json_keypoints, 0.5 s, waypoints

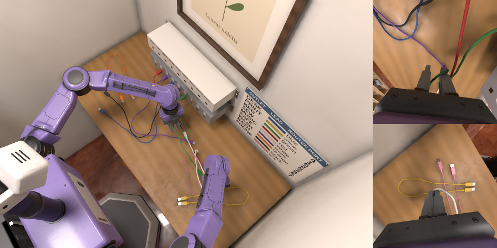R 506 -235 119, -10 -23 -97, -91 41 0, 4. L 558 96 100, -6 -25 -96, 98 -22 -1, 24. Base. Camera 290 -302 1220, 26 31 -91, 78 -63 1
{"right": {"points": [518.5, -207.8, 235.6, 516.6, -240.3, 119.5, 495.1, -230.6, 119.5]}, "left": {"points": [566.1, 126.3, 215.7, 579.7, 90.9, 99.8, 537.1, 100.5, 100.1]}, "base": [0.0, 0.0, 0.000]}

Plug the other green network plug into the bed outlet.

{"right": {"points": [506.3, -200.1, 335.5, 498.1, -231.8, 219.7, 481.1, -221.2, 219.7]}, "left": {"points": [565.8, 126.4, 216.0, 579.6, 91.2, 100.0, 537.0, 100.8, 100.3]}, "base": [-0.1, 0.0, 0.000]}
